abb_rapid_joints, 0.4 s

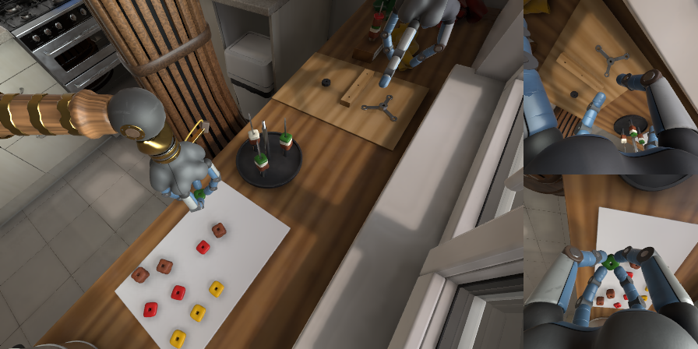R joints 67 61 -113 110 54 -80 78, 548 -282 99, 1 0 -100, 90 -43 0, 26, tips 0 -23 178, 22 0 178, 0 23 178, -24 0 178. L joints 57 83 -111 95 80 -69 -127, 675 367 198, 0 0 -100, 98 20 0, 36, tips 0 28 179, 146 0 157, 0 -28 179, -146 0 157. Torso joints 527. Camera 904 -295 637, -44 26 -86, 66 74 -11
T_ROB_R: MoveAbsJ [66.9,61.2,-113.2,109.7,54.3,-80.3,77.6], vmax, fine, tool0;
T_ROB_R: g_MoveTo 26.1;
T_ROB_R: Set_thumb [0.0,-22.9,177.8];
T_ROB_R: Set_index [22.2,0.3,177.7];
T_ROB_R: Set_middle [-0.3,22.8,177.7];
T_ROB_R: Set_ring [-23.6,-0.2,177.7];
T_ROB_L: MoveAbsJ [56.9,82.9,-111.4,95.2,80.1,-69.2,-127.0], vmax, fine, tool0;
T_ROB_L: g_MoveTo 36.2;
T_ROB_L: Set_thumb [0.0,28.0,179.2];
T_ROB_L: Set_index [145.7,-0.1,157.4];
T_ROB_L: Set_middle [0.2,-27.7,179.0];
T_ROB_L: Set_ring [-145.9,0.1,157.3];
Set_torso [527.2];

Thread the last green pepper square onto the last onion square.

T_ROB_R: MoveAbsJ [60.7,57.8,-109.3,116.2,52.8,-88.9,93.8], vmax, fine, tool0;
T_ROB_R: g_MoveTo 11.4;
T_ROB_R: Set_thumb [0.0,-17.0,175.0];
T_ROB_R: Set_index [13.7,0.2,173.2];
T_ROB_R: Set_middle [-0.4,14.2,173.1];
T_ROB_R: Set_ring [-14.7,-0.2,173.1];
T_ROB_L: MoveAbsJ [56.9,82.8,-111.4,95.2,80.0,-69.1,-127.0], vmax, fine, tool0;
T_ROB_L: g_MoveTo 35.9;
T_ROB_L: Set_thumb [0.0,27.9,179.2];
T_ROB_L: Set_index [145.8,-0.1,157.3];
T_ROB_L: Set_middle [0.2,-27.8,179.0];
T_ROB_L: Set_ring [-146.0,0.1,157.2];
Set_torso [528.1];
